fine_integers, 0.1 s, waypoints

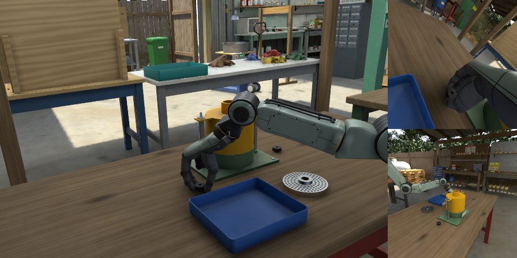R 721 226 19, 0 0 -100, 99 14 0, 24, tips 19 34 149, 30 78 150, 8 77 150, -13 51 67. Camera 217 865 459, 60 -74 -32, -79 -62 -4
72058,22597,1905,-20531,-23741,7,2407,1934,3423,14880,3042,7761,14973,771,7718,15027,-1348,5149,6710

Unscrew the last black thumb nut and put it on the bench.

72065,22584,1691,-20538,-23740,8,2211,1937,3343,14879,3048,7835,14972,770,7787,15027,-1346,5153,6702
